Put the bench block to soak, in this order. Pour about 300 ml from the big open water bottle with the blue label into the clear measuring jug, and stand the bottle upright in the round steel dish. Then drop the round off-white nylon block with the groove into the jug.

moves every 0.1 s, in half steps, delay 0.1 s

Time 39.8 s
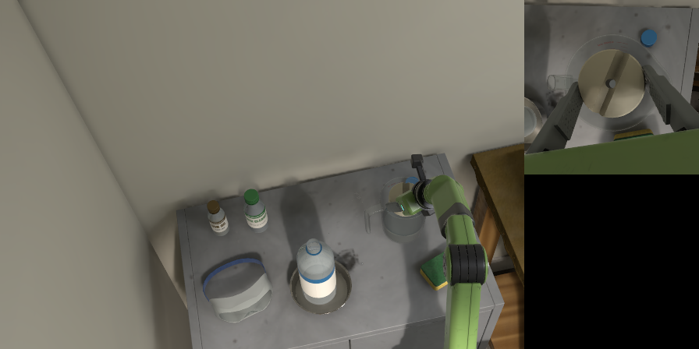C556 R540871468475585547588500547081

hold
hold
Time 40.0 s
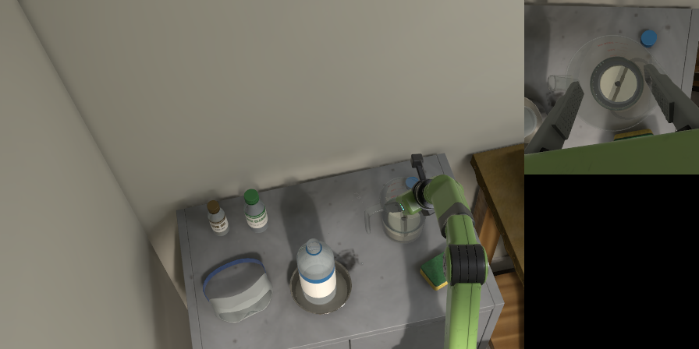C556 R540871468475585547588500548085

hold
hold
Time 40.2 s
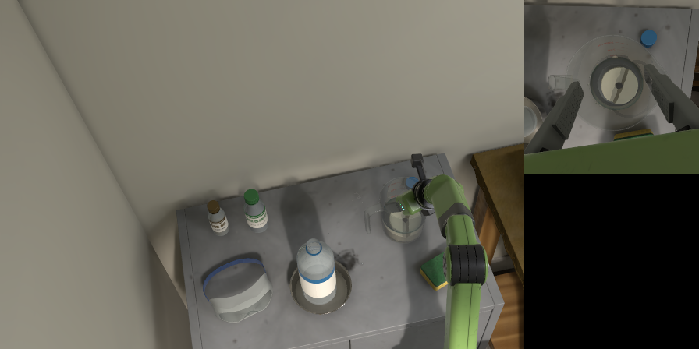C556 R540871468475585547588500548084

hold
hold
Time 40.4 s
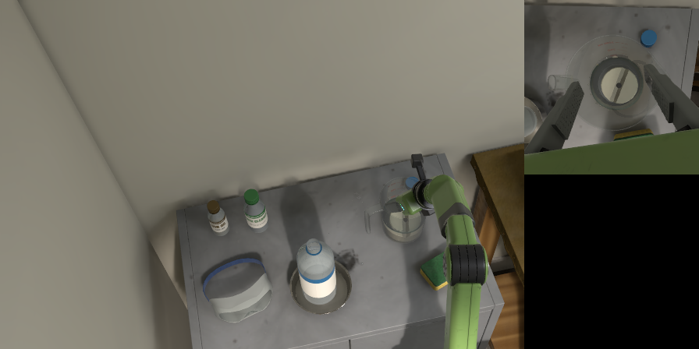C556 R540871468475585547588500548084

hold
R500480498
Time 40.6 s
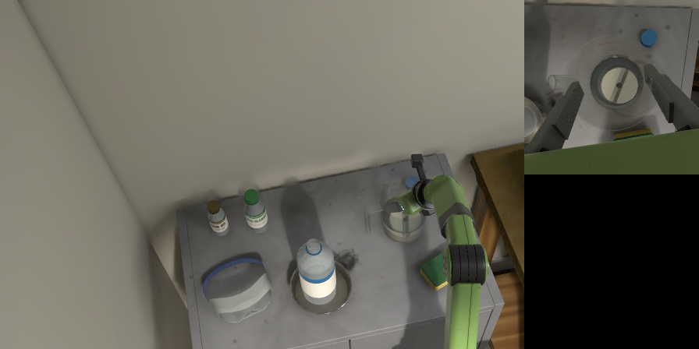C556 R540871468475585547588500548084

R502458496
R506436490
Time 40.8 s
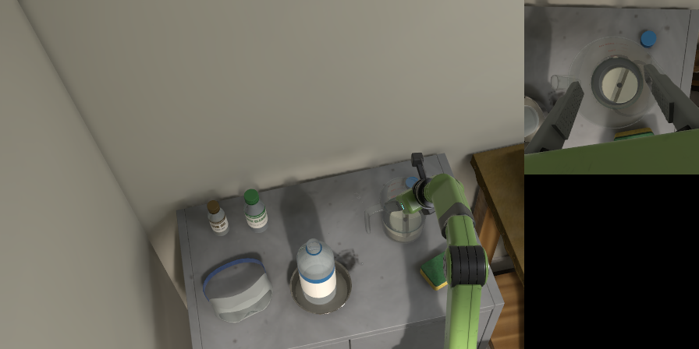C556 R540868468475585547588500548084

R508426484
R512420478
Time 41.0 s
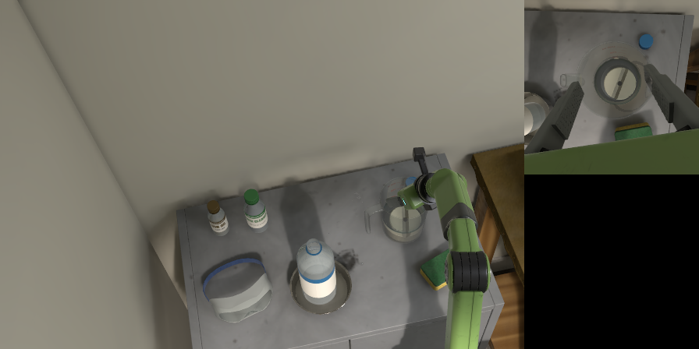C556 R540860467475585547588500548084

R513422474
R515422472
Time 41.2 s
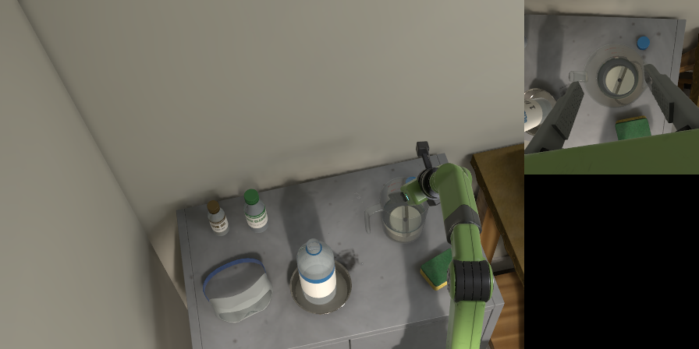C556 R542852464475585547588500547084

R515426472
R513438476
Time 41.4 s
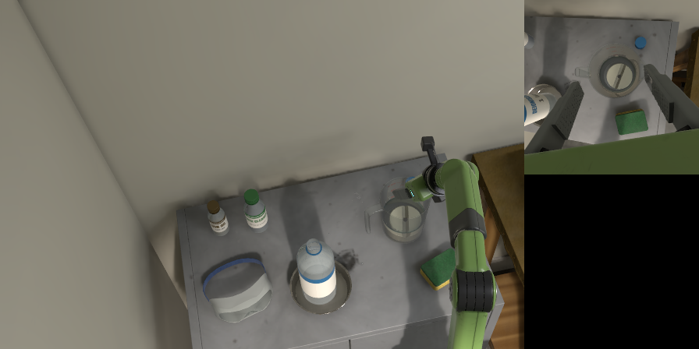C556 R543844461475585547588500547084

R512452480
R506474488
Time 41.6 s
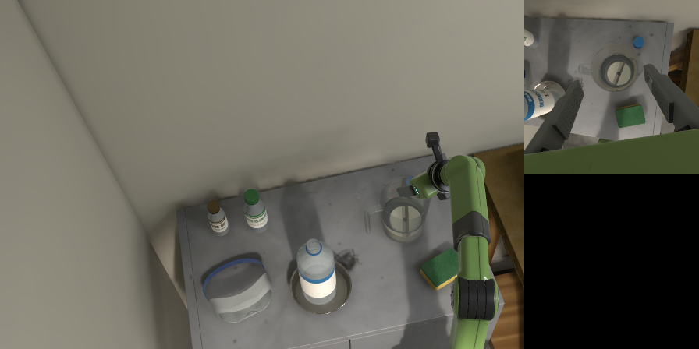C556 R545838458475585547588500547084

hold
R500500500
